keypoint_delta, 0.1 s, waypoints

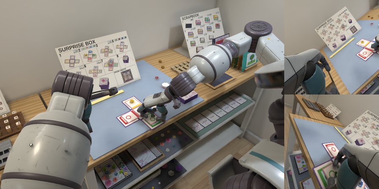R 49 716 739, -1 100 2, -95 -2 32, 21, tips 24 30 133, 25 89 135, 9 54 93. L -197 519 519, 0 100 0, 45 0 -89, 35, tips 23 -20 140, 23 -96 142, 9 -54 93. Base. Camera 1548, 0 61 79, 100 0 0

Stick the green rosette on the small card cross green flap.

R500481510498500499507500496t501504499i501495499m500500498 L500500500498500504503500497t499499500i500500500m500500499 B500500500
